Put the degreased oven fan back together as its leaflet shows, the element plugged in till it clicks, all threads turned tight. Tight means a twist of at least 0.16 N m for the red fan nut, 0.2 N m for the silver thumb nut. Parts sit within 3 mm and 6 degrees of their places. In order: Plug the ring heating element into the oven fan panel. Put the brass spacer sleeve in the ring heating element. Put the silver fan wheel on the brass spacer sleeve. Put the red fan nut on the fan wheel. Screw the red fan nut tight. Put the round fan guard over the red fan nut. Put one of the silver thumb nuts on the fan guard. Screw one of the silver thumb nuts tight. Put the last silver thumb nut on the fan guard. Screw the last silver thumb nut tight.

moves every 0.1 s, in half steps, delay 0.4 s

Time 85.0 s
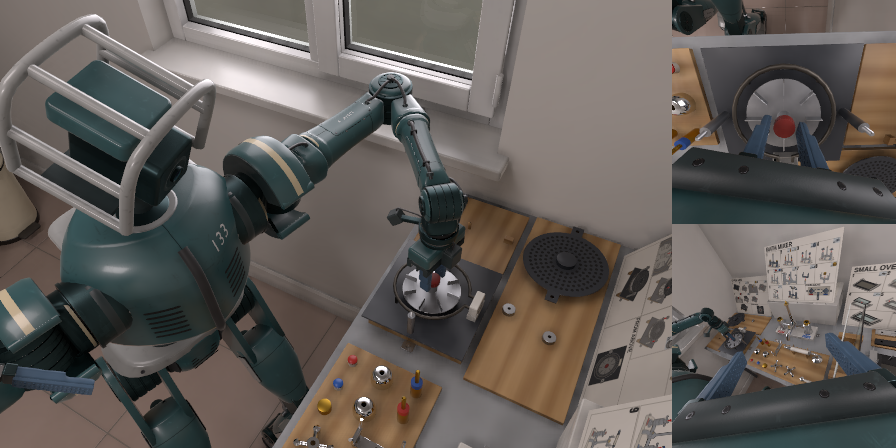C547 R428634305588546507503509400110e330664296 L533725417499600501563500577036e517668490

L500500500500388500500
L500500500500388500500
L500500500500388500500
Re500498500 L500500500498388499500e499506502
L500500500498404499500
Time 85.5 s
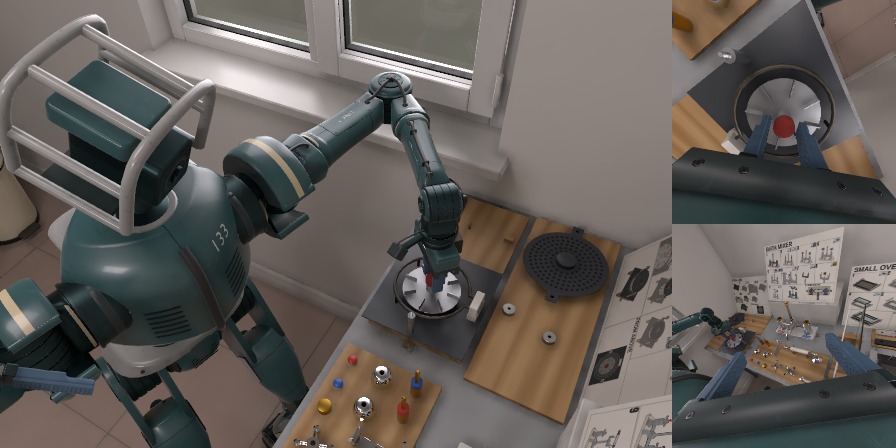C547 R428634305588546507503509400110e330664296 L533725417500600501466499594036e517668490

L500500500501446498500
hold
hold
L500498500498502499482
hold
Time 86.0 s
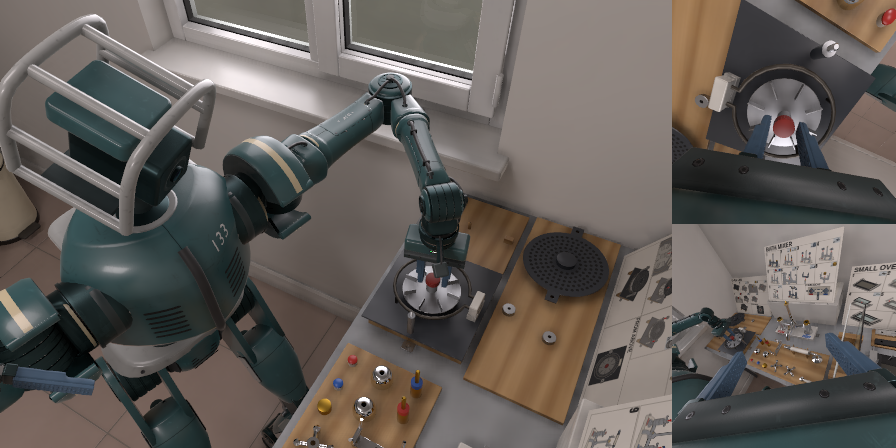C547 R428634305588546507503509400110e330664296 L533724417499600500403499524036e517668490

L500500500500500500500
L498500499
L498500499499516502500
L498500499499560502500
L498500499502596501500
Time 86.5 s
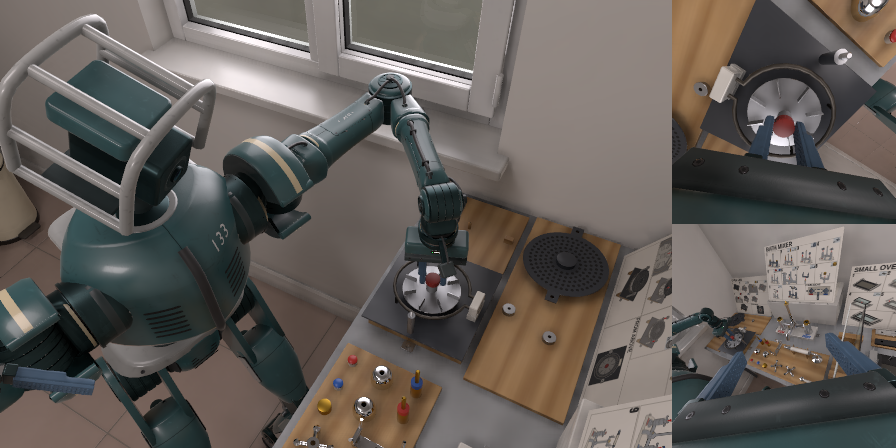C547 R428634305588546507503509400110e330664296 L533724417500600501401500517027e517668490

L498500499502610501500
L498500499500612503500
L498500499500612503500
L498500499500612503500
L498500499502612501500
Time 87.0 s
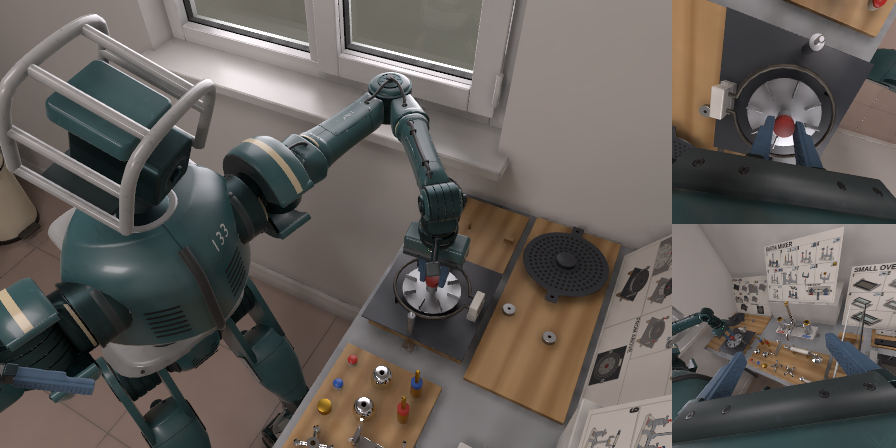C547 R428634305588546507503509400110e330664296 L533724417500600501415500552027e517668490

L498500499502612501500
L498500499502612501500
L498500499502614501500
L498500499502614501500
L498500499502612501500
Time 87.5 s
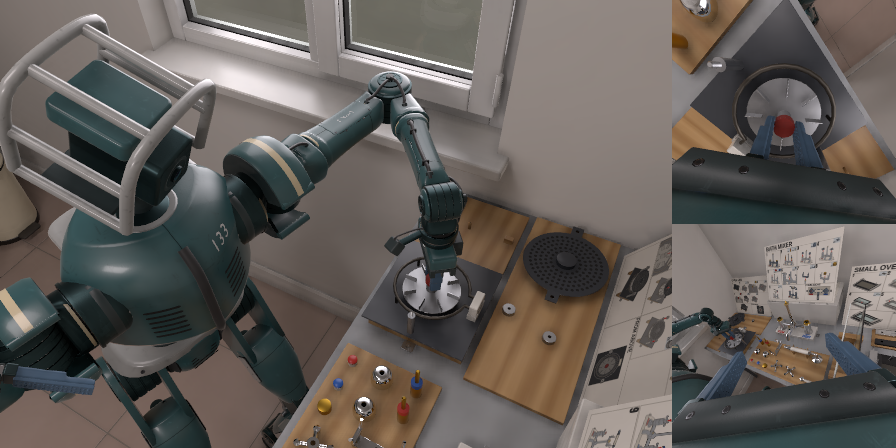C547 R428634305588546507503509400110e330664296 L533725417500600500500500600027e517668490

L498500499502612501500
Re500498500 L498500499502612501500e501508498
L498500499500612500500
L498500499499612502500
L498500499500612503500
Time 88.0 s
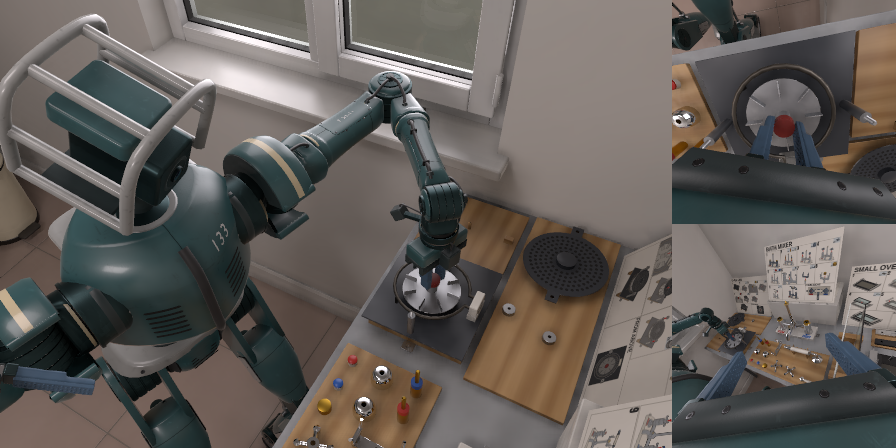C547 R428634305588546507503509400110e330664296 L533725417499600501586500551027e517667490

L498500499502612501500
L498500499502614501500
L498500499500614503500
L498500499500612503500
L498500499500612503500
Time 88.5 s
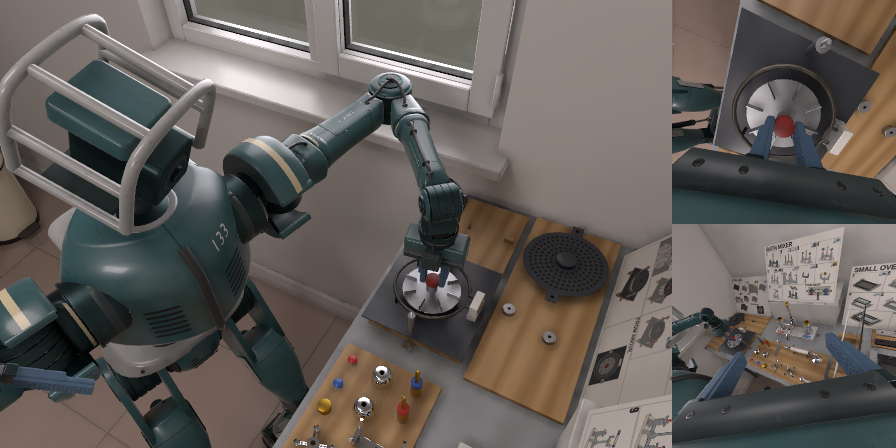C547 R428634305588546507503509400110e329664297 L533725417499600501588501453027e517668490

L498500499502612501500
L498500499502612501500
L498500499502612501500
L498500499502612501500
L498500499502612501500
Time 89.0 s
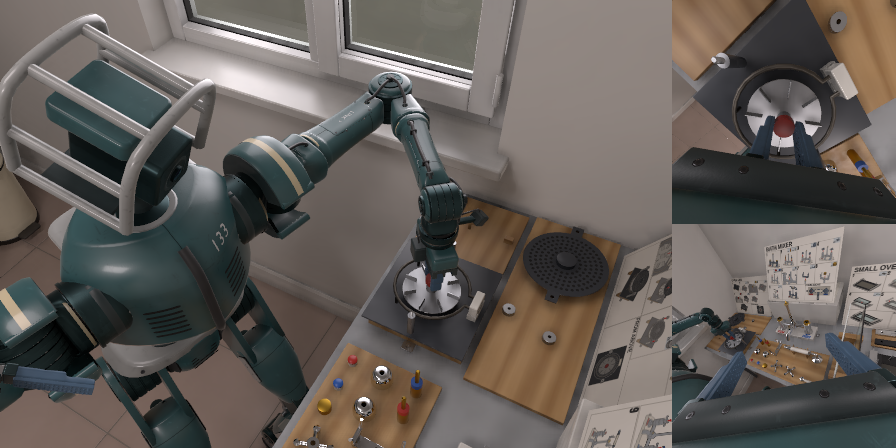C547 R428634305588546507503509400110e329664297 L533725417499600501505501400027e517668490

L498500499500596500500
L498500499500554500500
hold
hold
L498500499500500500510
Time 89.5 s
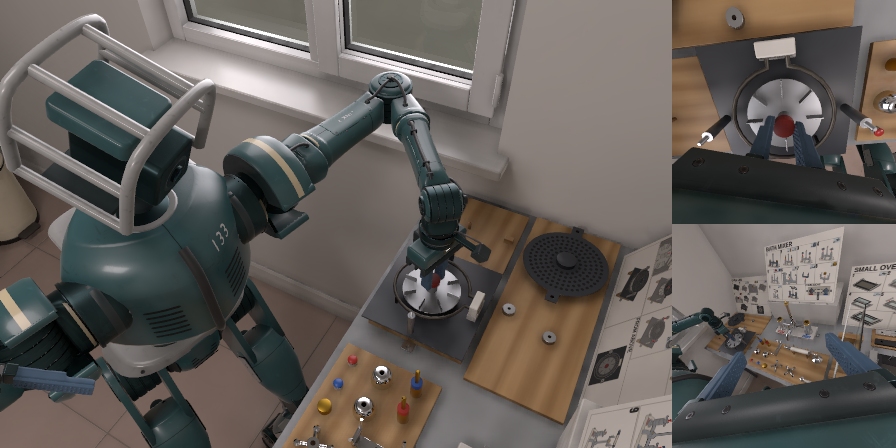C547 R428634305588546507503509400110e329664297 L533725417499600501417500444027e517668490

L498500499500500500509
hold
hold
L502500501500496500500
L500500500500462500500
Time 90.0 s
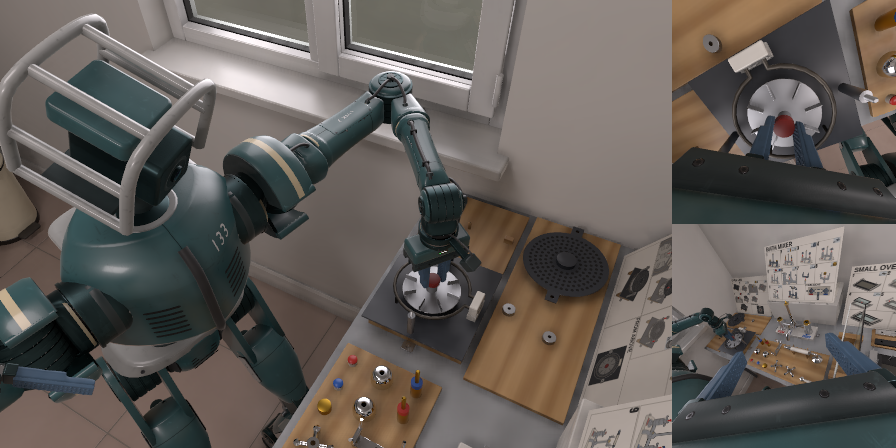C547 R428634305588546507503509400110e329664297 L533725417500600501406500465028e517667490

L500500500500420500500
L500500500500394500500
L500500500500388500500
L500500500498388499500
L500500500500388497500
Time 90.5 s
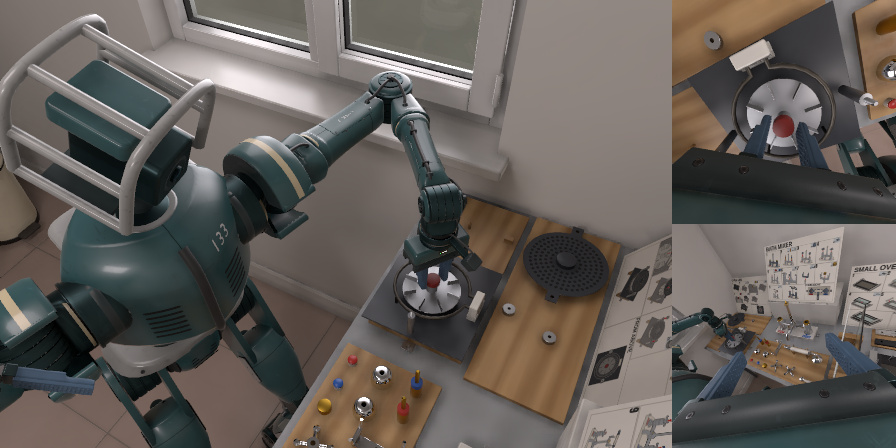C547 R428634305588546507503509400110e329664297 L533725417499600501411500455036e517667490

L500500500501388498500
L500500500500388500500
L500500500500388500500
L500500500500388500500
L501500498500388500500
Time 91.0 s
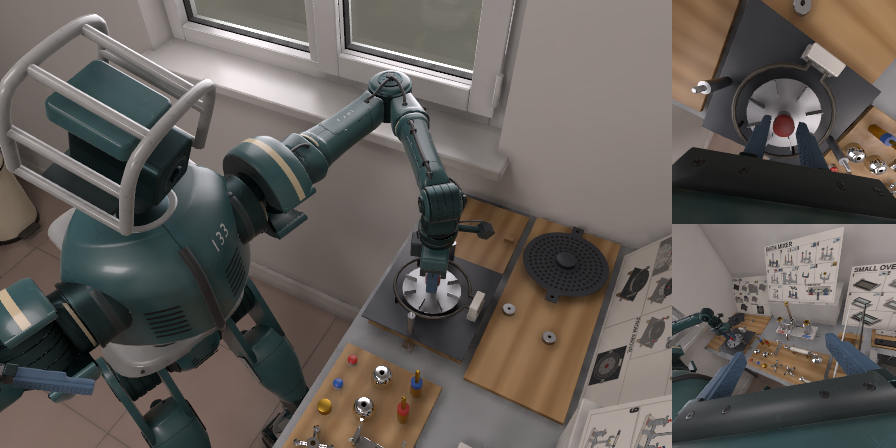C547 R428634305588546507503509400110e329664297 L533725417500600501489501401036e517667490

L500500500498388499500
L500500500500388497500
L500500500501388498500
L500500500500388500500
L500500500500388500500e502504501
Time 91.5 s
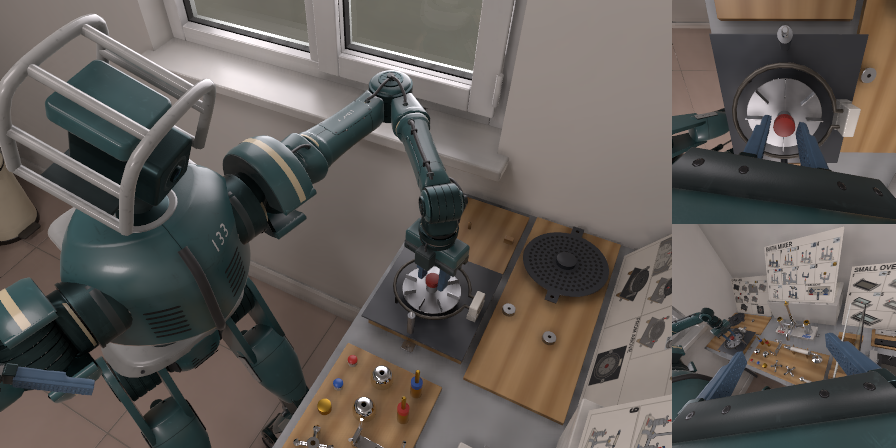C547 R428634305588546507503509400110e329664297 L533725417499600501579501439036e517667490

L500500500500388500500
L500500500500388500500
L500500500498388499500
L500500500498388499500
L500500500500388500500
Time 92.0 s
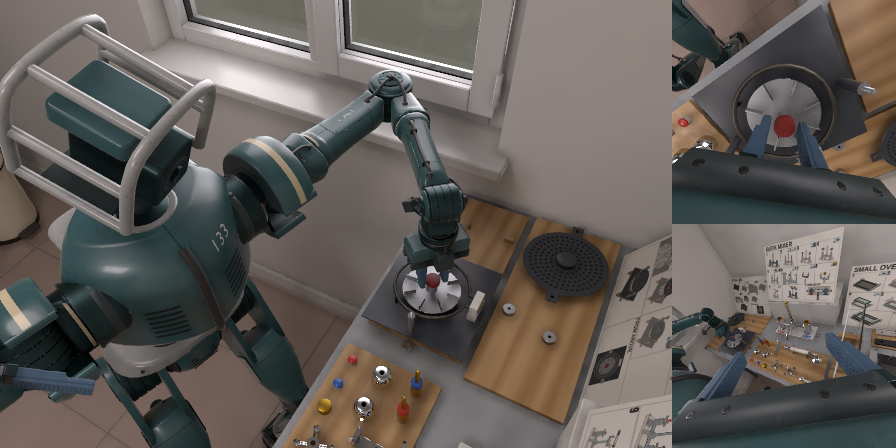C547 R428634305588546507503509400110e330664296 L533725417499600501593500536036e517667490

L500500500500386500500
L500500500501388498500
L500500500501388498500
L500500500500388500500
L500500500498388499500e500504503
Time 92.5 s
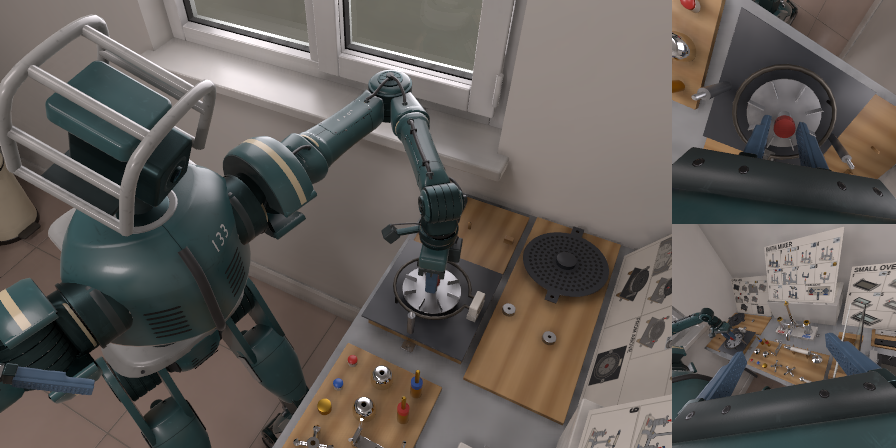C547 R428634305588546507503509400110e330664296 L533725417499600501517500599036e517667490

L500500500498388499500
L500500500498390499500
L500500500500424500500
L500500500500468500500
hold
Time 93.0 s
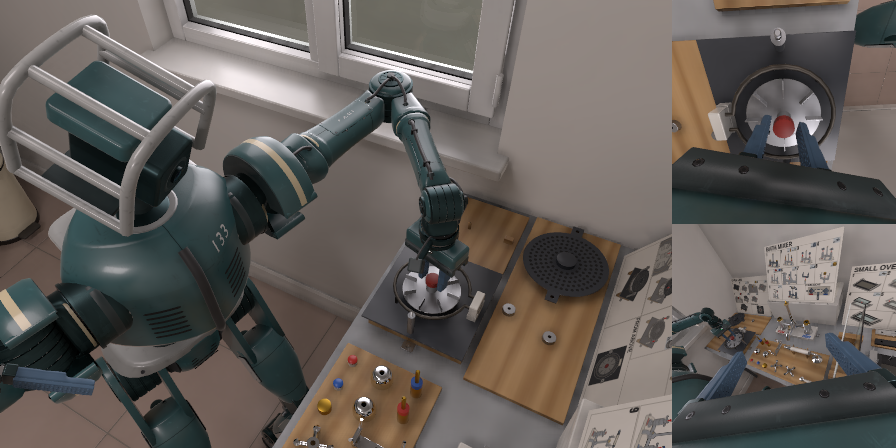C547 R428634305588546507503509400110e330665296 L533725417499600501424499565036e517667490

L500500500500500500464
hold
hold
hold
L500500500500504500500
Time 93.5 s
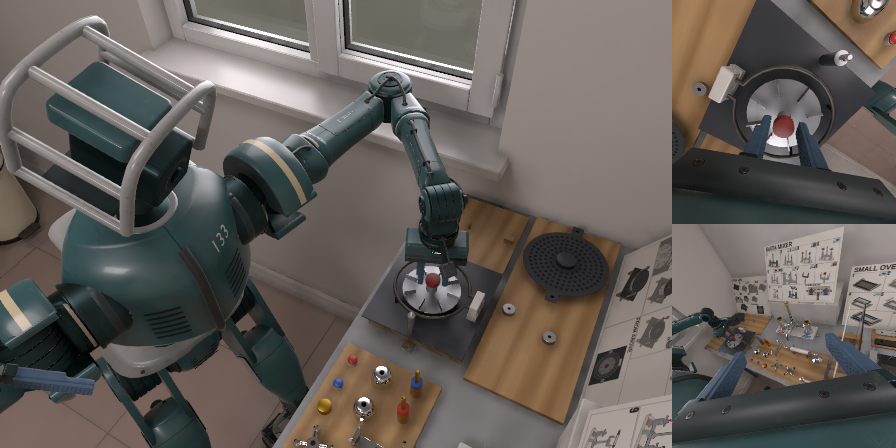C547 R428634305588546507503509400110e330665296 L533725417499600500401499516036e517667490

L500500500500536500500
L500500500500578500500
L500500500500602500500
L500500500502608501500
L500500500502608501500
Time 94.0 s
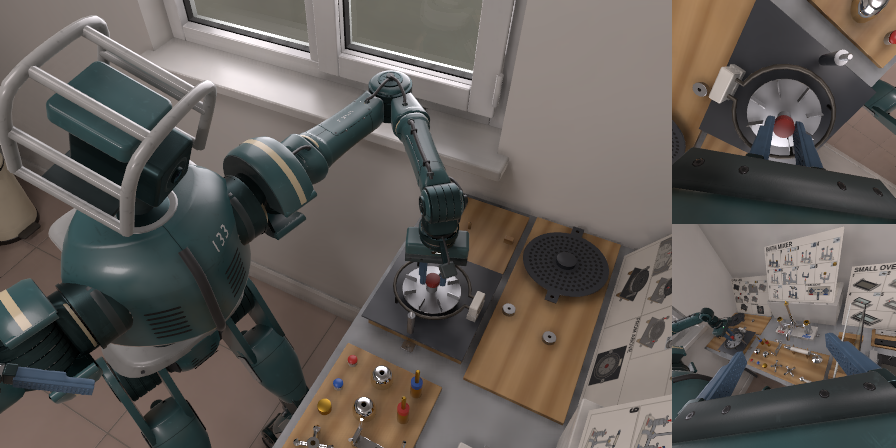C547 R428634305588546507503509400110e330665296 L533725417499600500401499517027e517667490

L500500500502608501500
L500500500502610501500
L500500500502610501500
L500500500502608501500
L500500500502608501500
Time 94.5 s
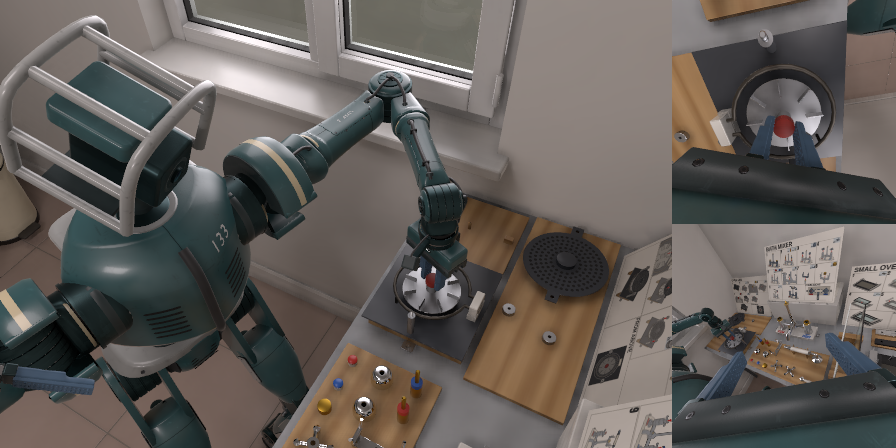C547 R428634305588546507503509400110e330665296 L533725417499600501449499586027e517667490

L500500500502608501500
Re500498500 L501500498502610501500e503510497
L500500497502610501500
L500500497500608500500
L500500497500608500500
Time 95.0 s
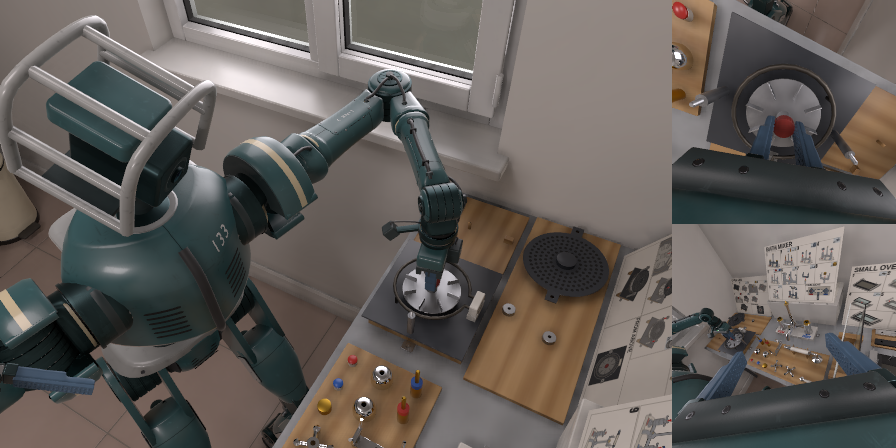C547 R428634305588546507503509400110e330665296 L533725417499600500544500590027e517666490

L500500497500610500500
L500500497499610502500
L498500499500608503500
L498500499500608503500
L498500499500610503500
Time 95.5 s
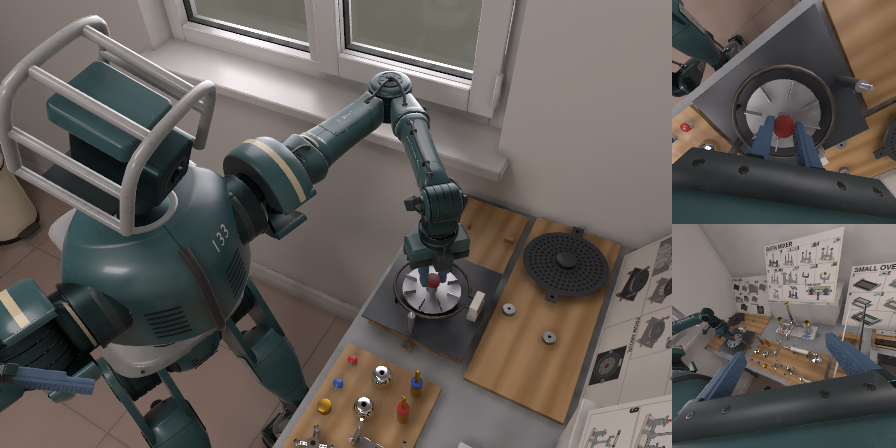C547 R428634305588546507503509400110e330664296 L533725418499600501599500512027e517667490

L498500499500610503500
L498500499502608501500
L498500499502608501500
L498500499502608501500
L498500499502592501500
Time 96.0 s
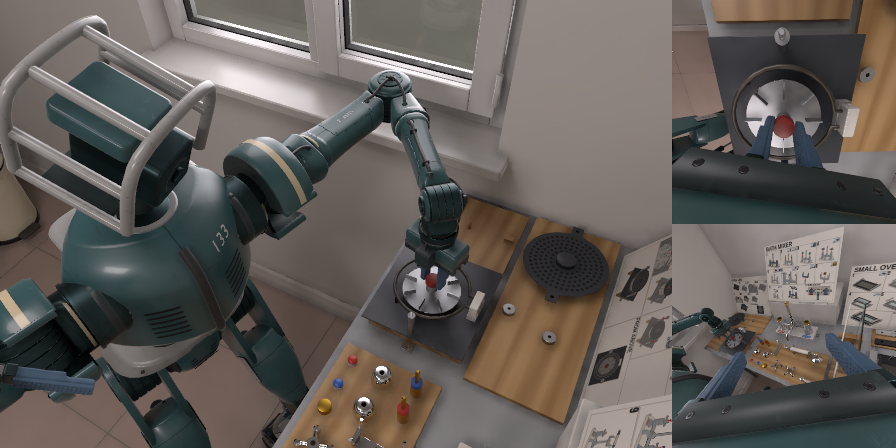C547 R428634305588546507503509400110e330665296 L533725417500600501564501423027e517667490

L498500499502572501500
L497500500502560501500
L497500500502558501500
L497500500502560501500
L498500499502558501500
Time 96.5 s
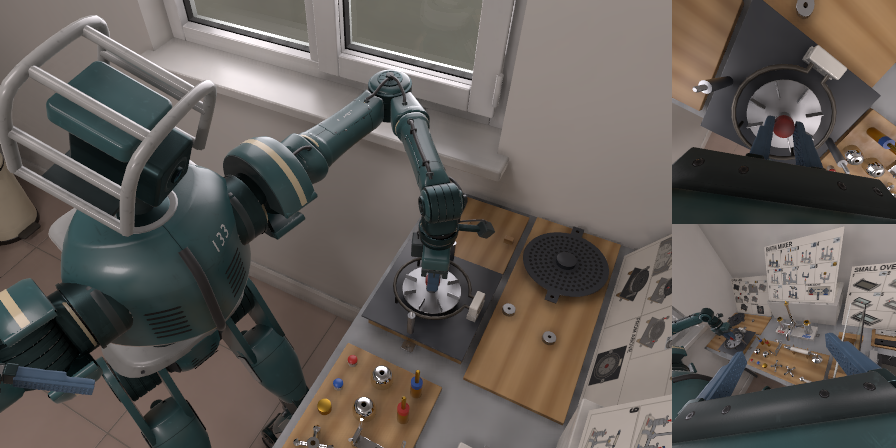C547 R428634305588546507503509400110e330664296 L533725417500600500475500403027e517667490

L500500497500540500500
L500500497500518500500
L498500499
hold
L498500499499502502517
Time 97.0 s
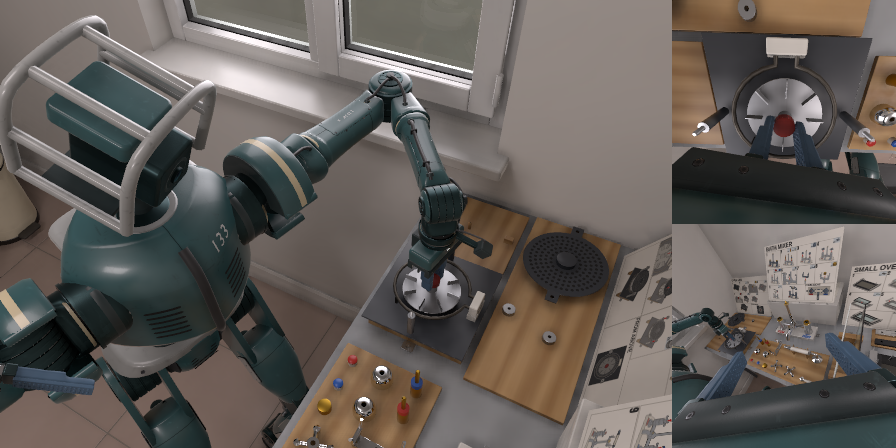C547 R428634305588546507503509400110e330664296 L533725417499600501430500429028e517667490

hold
L500500500500502500500
hold
hold
L500488500
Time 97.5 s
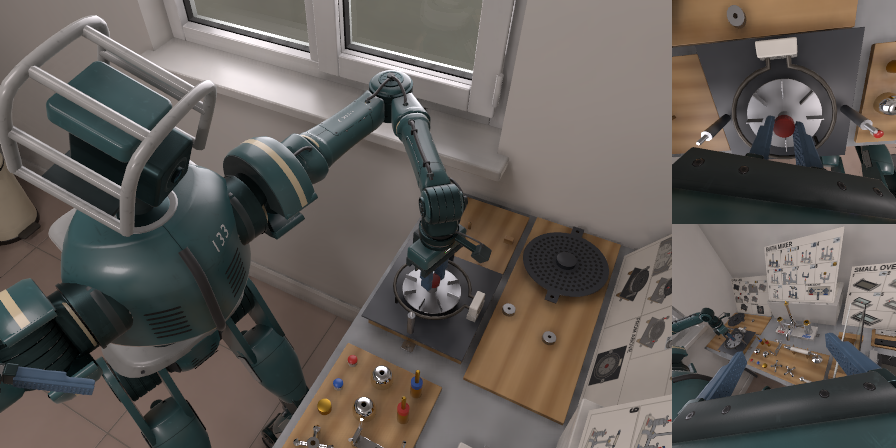C547 R428634305588546507503509400110e330664296 L533725417499600501425500434031e517667490

L502474501
L513464503497496495500
L528462508494494489500
L544474514487490484500
L561488518484486478500
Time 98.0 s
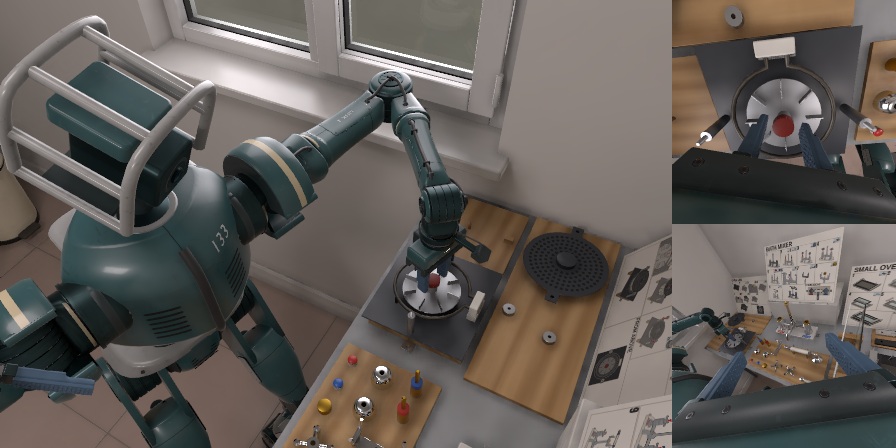C547 R428634305588546507503509400110e330664296 L533724417499600501424500435044e517667490

L570496520483484474500
L571498522483484474500
L571498522483484474500
L571496522483486474500
L571496522481486473500
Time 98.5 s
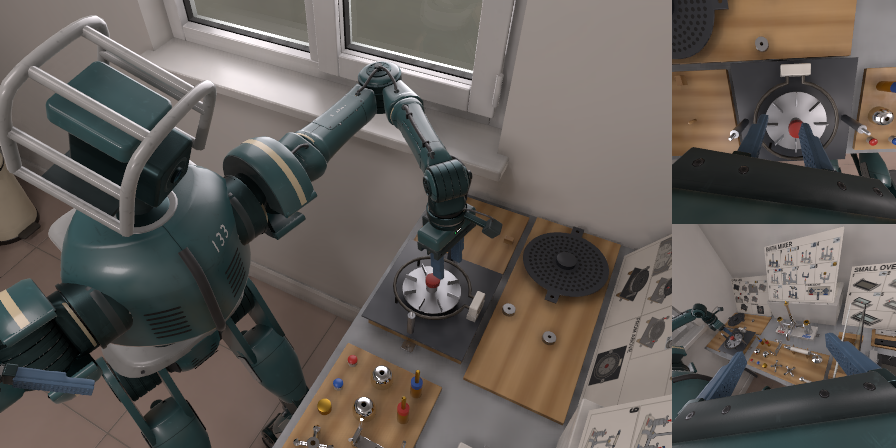C547 R428634305588546507503509400110e330665296 L542717420510599493429503430044e512663495

L571496522481484473500e475496513
L570498523483484474500e481504513
L568500522483484474518e485500508
L568506522483484474500e490496505
L568512522484486476500e499506502
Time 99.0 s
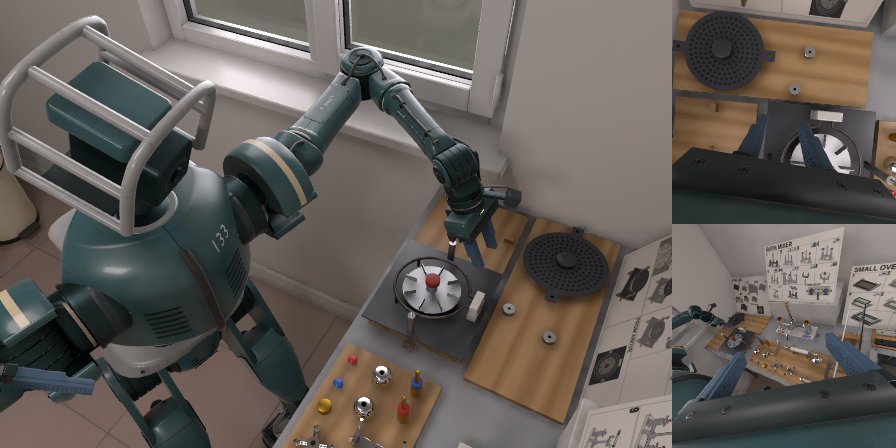C547 R428634305588546507503509400110e330665296 L561716425535592480441505420044e503659500

L576520526486488477500
L583534529486488480500
L583540529487488481500
L576540528487488481500
L557532520489492485500
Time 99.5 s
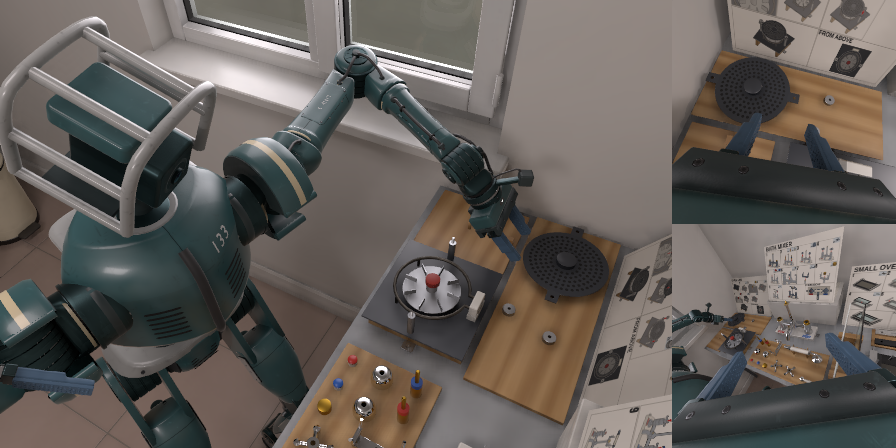C547 R428634305588546507503509400110e330665296 L579717431558577474454504411062e500659502

L536520513494494489500
L519510506
hold
hold
L500500500
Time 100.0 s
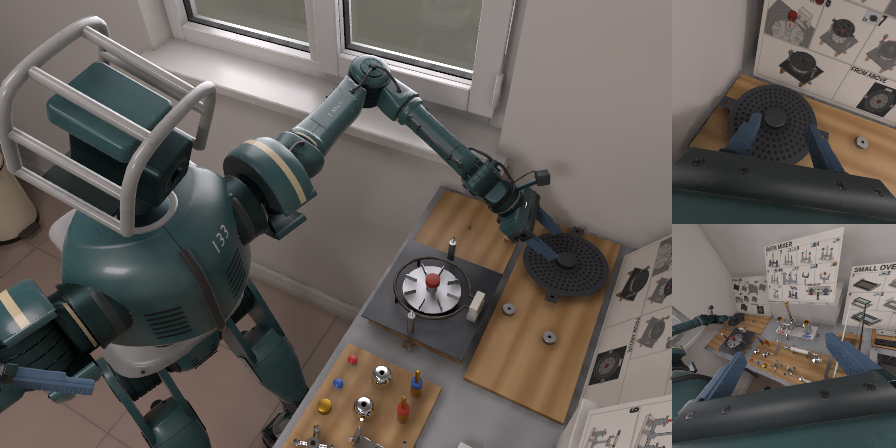C547 R428634305588546507503509400110e330665296 L599726438572563472464500407062e506664499

L500500500500500500496
L507506498
L517512496
L525522492
L531528492498500499500
L524530494
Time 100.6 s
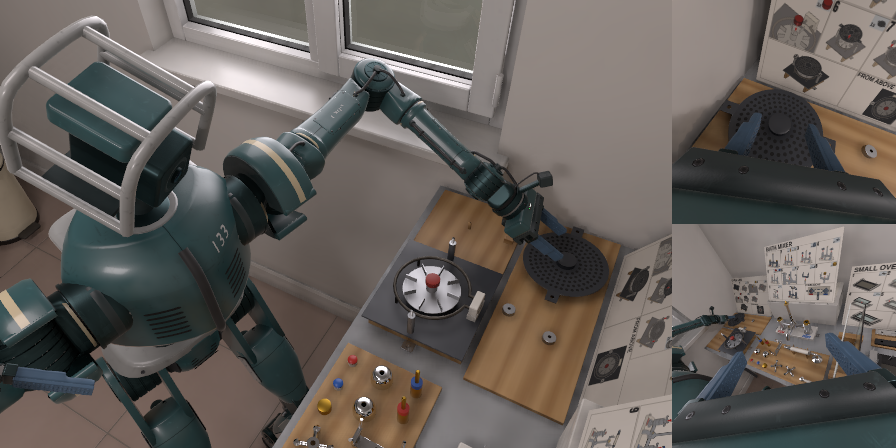C547 R428634305588546507503509400110e330665296 L602728439574561472465500406061e507665498

L513530498
L503526500
L501522498
L500514500
hold
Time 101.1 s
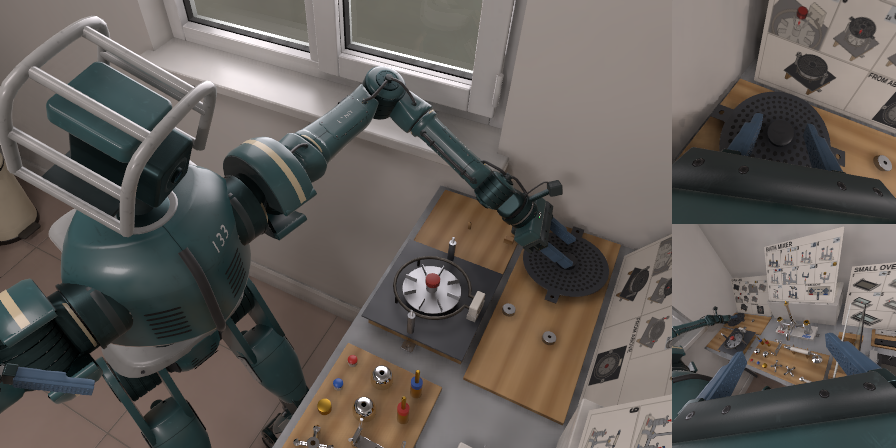C547 R428634305588546507503509400110e330665296 L608733437575560472465499406058e513668494

hold
L500500500500500500460
L500500500500500500460
L500500500500500500460
L500500500500500500460
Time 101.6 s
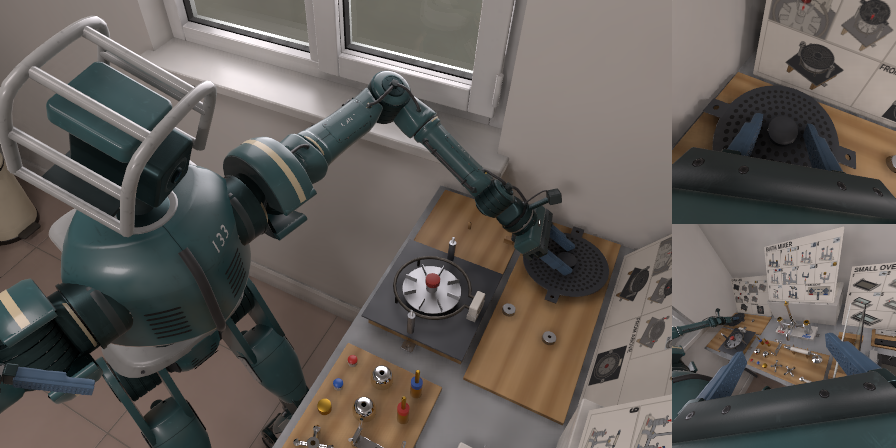C547 R428634305588546507503509400110e330665296 L608738437575560472465499406058e515669492

L500500500500500500460
hold
hold
hold
L500486500
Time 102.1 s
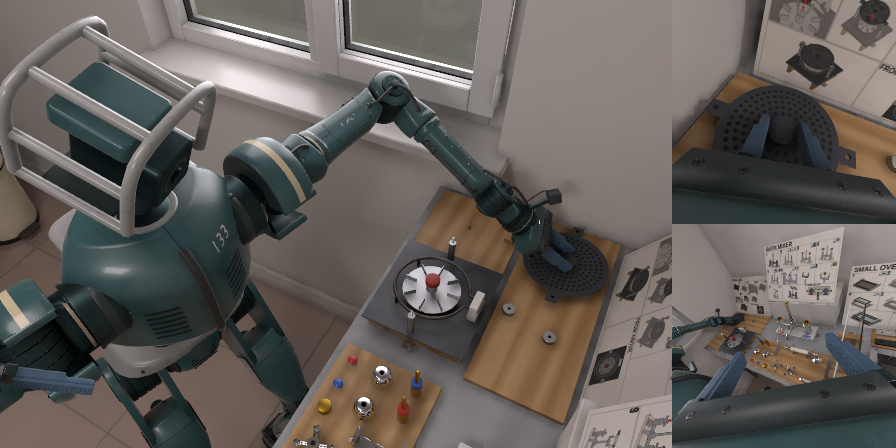C547 R428634305588546507503509400110e330665296 L608738437575560472465499406039e515669492

L500468500
L494448498
L487434494e479492519
L478420486
L469412478
L451424468
L434442457
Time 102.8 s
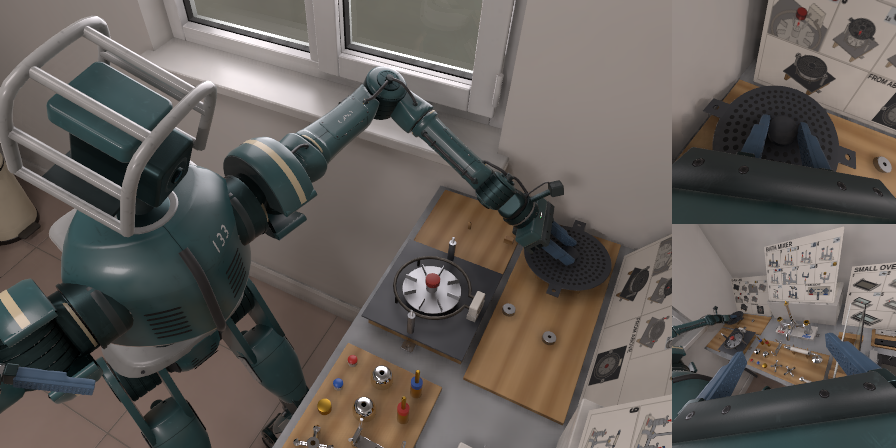C547 R428634305588546507503509400110e330665296 L607731437574561472465499406039e513667494

L423468449
L416488444
L413496441
L413498441e504510498
L418500445
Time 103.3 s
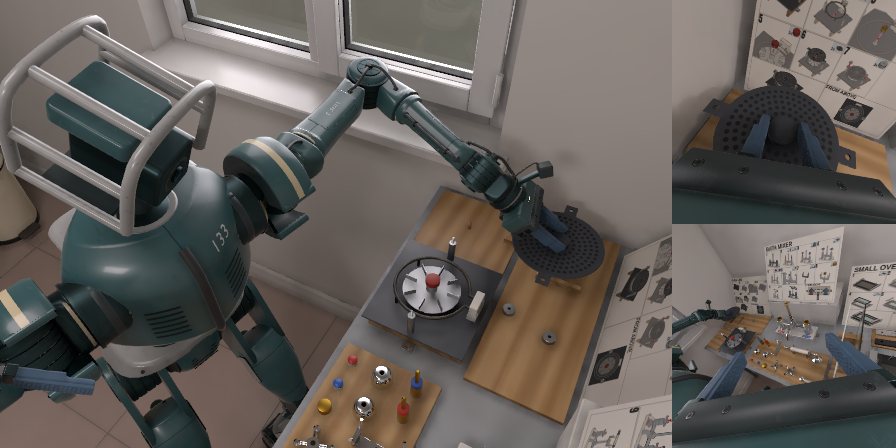C547 R428634305588546507503509400110e330664296 L595713429575561472465500406039e505664499

L427500450
L445500463
L463500476
L484500488
L495500496
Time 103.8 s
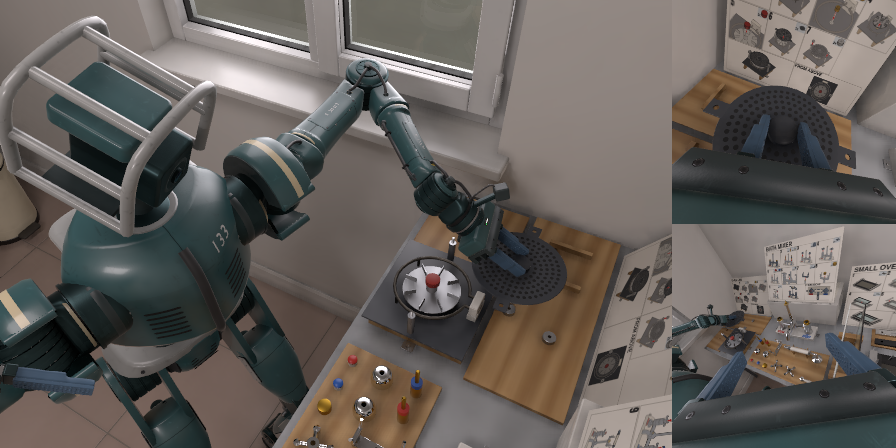C547 R428634305588546507503509400110e330665296 L572712415575561472465500406039e505665499

hold
hold
B497498500
B487493500
B473486500
B461480500
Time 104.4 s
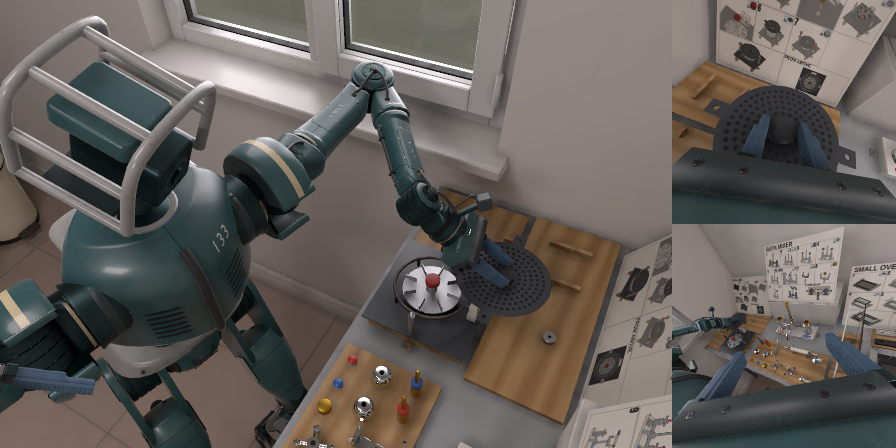C547 R428634305588546507503509400110e330665296 L566712410574561472465500406039e508666498

B452475500
B449473500
B450474500
B456477500
B466482500
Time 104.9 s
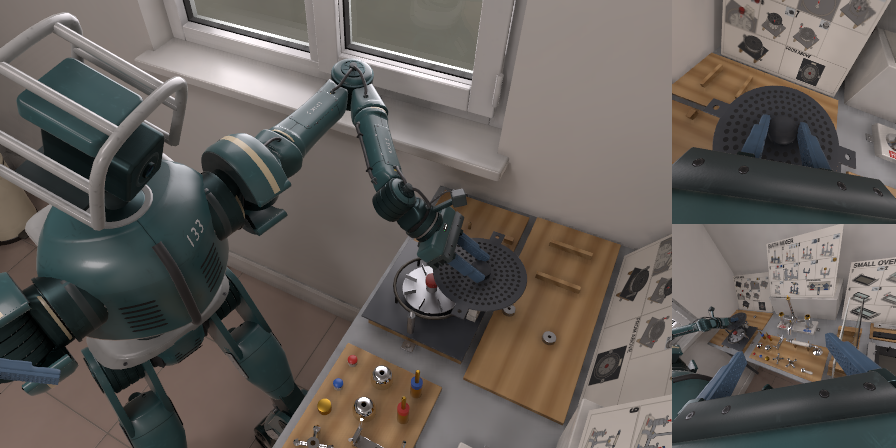C547 R415634309588546507503509400110e319665300 L552712414574561472465500406039e497666501

B479489500
hold
hold
hold
hold
